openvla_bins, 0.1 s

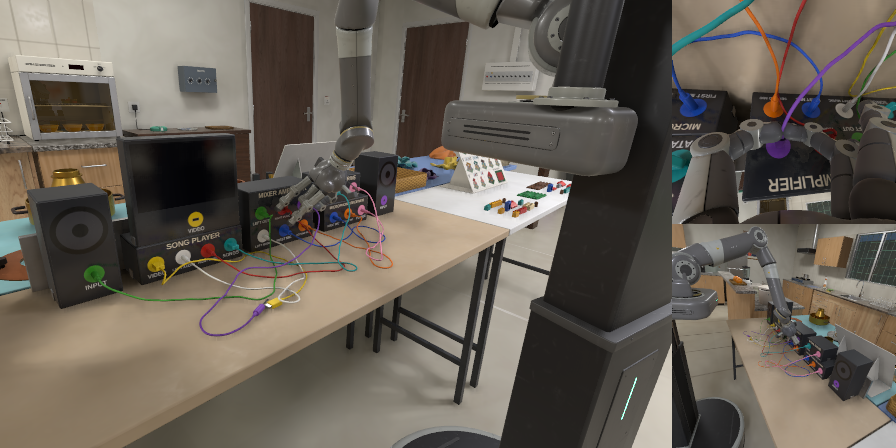R -78 -41 1139, -48 72 50, -63 12 -77, 0, tips 0 -13 156, 30 103 173, 0 8 159, -30 103 172. Base. Camera 437, 4 -95 -32

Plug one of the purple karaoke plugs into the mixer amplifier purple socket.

127 127 128 128 128 128 0 128 128 128 128 128 128 128 128 128 128 127 129 128 128 128
